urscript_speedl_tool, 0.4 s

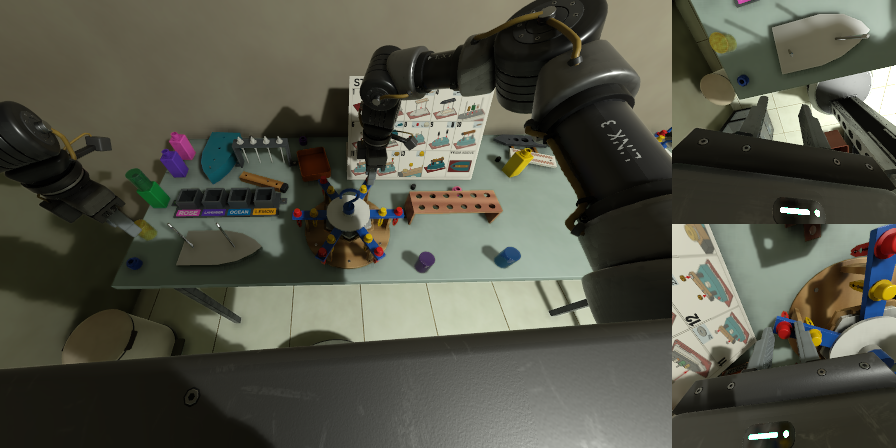R 98 524 498, 0 100 0, 2 0 -100, 30. L -423 413 261, 0 100 0, 91 0 -42, 44. Base. Camera 1446, 0 84 54, 100 0 0

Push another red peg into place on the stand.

speedl(in_tool([0.042, 0.031, -0.085, 0.00, 0.00, 0.00]), a=5) # right
rq_move(187) # right
speedl(in_tool([0.000, 0.000, 0.000, 0.00, 0.00, 0.00]), a=5) # left
rq_move(153) # left
set_base([0.000, 0.000, 0.000])
